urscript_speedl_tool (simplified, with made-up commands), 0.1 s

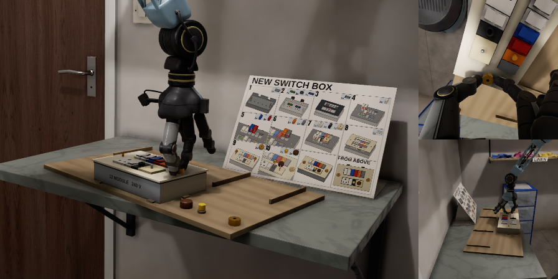R -56 284 1108, 0 100 2, 38 -2 93, 23, tips 0 -25 176, 30 125 157, 0 22 178, -30 122 160. Camera 374, 1 20 98, 100 -4 0

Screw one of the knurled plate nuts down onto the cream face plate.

speedl(in_tool([-0.006, 0.004, 0.000, -0.06, 0.04, 0.57]), a=5)
rq_move(246)
set_thumb([0.000, 0.016, 0.000])
set_index([0.000, 0.000, 0.000])
set_middle([0.000, -0.027, 0.001])
set_ring([0.000, 0.000, 0.000])
